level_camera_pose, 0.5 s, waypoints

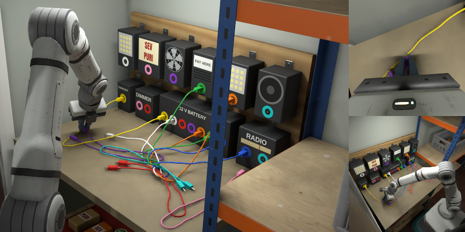R -280 642 1371, -24 87 44, 88 0 48, 11. Camera 667, 2 40 92, 100 -4 0
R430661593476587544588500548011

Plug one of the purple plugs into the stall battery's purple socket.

R431649593477587544588500547000
